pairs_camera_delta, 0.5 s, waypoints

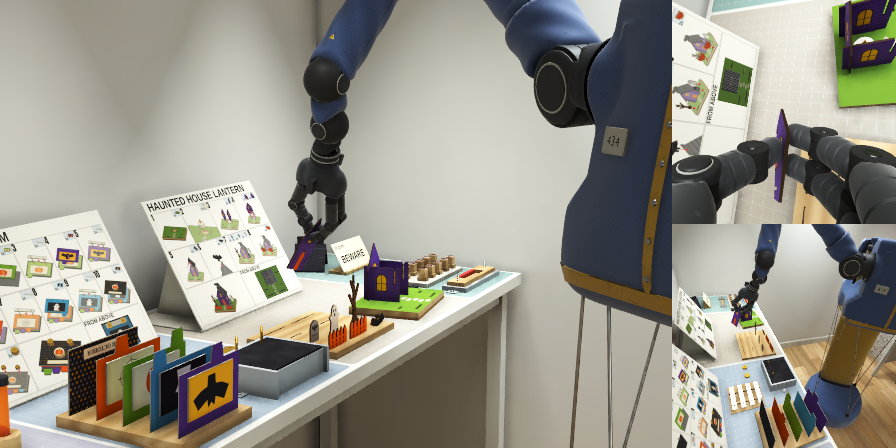R -47 10 2134, -13 78 61, 86 40 -33, 0, tips 0 -11 176, 15 9 178, -15 9 178. Base. Camera 551, 0 -99 -17

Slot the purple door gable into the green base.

position x=+144 y=-93 z=+84 rotation rx=+5.1 ry=+0.8 rz=-12.2 thumb thumb_x=+0 thumb_y=+12 thumb_z=-5 index index_x=+0 index_y=-8 index_z=-3 middle middle_x=+0 middle_y=-10 middle_z=-4 | base forward=+0 left=+0 turn_left=+0.0
